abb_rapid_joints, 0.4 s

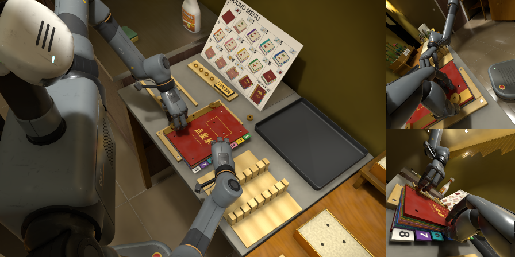R joints 29 3 -67 55 -37 26 58, 425 260 41, 7 64 -77, 8 76 64, 12, tips 17 33 124, 25 61 125, 6 61 124, -14 61 121. L joints -47 101 -17 110 -10 26 50, 290 388 66, 0 0 -100, -49 87 0, 35, tips 17 -21 124, 26 -72 125, 6 -72 125, -13 -40 66. Torso joints 799. Base. Camera 261 -396 1042, 8 61 -79, 99 -13 -1
T_ROB_R: MoveAbsJ [28.7,3.4,-67.1,54.9,-36.5,26.1,58.4], vmax, fine, tool0;
T_ROB_R: g_MoveTo 11.6;
T_ROB_R: Set_thumb [16.6,33.0,123.9];
T_ROB_R: Set_index [24.8,61.2,124.8];
T_ROB_R: Set_middle [5.6,61.0,124.4];
T_ROB_R: Set_ring [-13.9,61.4,120.8];
T_ROB_L: MoveAbsJ [-46.7,101.3,-17.0,110.2,-10.3,25.6,49.8], vmax, fine, tool0;
T_ROB_L: g_MoveTo 34.8;
T_ROB_L: Set_thumb [16.7,-21.0,123.7];
T_ROB_L: Set_index [25.9,-72.4,124.6];
T_ROB_L: Set_middle [5.6,-72.2,124.6];
T_ROB_L: Set_ring [-13.1,-39.8,66.4];
Set_torso [798.8];
Set_base [0.0,0.0,0.0];

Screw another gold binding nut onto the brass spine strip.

T_ROB_R: MoveAbsJ [28.6,3.0,-67.0,54.5,-36.5,26.1,58.1], vmax, fine, tool0;
T_ROB_R: g_MoveTo 11.2;
T_ROB_R: Set_thumb [18.8,33.1,122.9];
T_ROB_R: Set_index [24.6,61.8,124.7];
T_ROB_R: Set_middle [5.6,60.3,124.4];
T_ROB_R: Set_ring [-13.4,60.7,120.7];
T_ROB_L: MoveAbsJ [-62.9,83.5,-1.6,121.8,-3.8,-2.9,59.5], vmax, fine, tool0;
T_ROB_L: g_MoveTo 35.1;
T_ROB_L: Set_thumb [17.4,-20.3,123.7];
T_ROB_L: Set_index [26.2,-72.4,124.4];
T_ROB_L: Set_middle [5.6,-71.8,124.2];
T_ROB_L: Set_ring [-13.3,-39.8,65.9];
Set_torso [799.8];
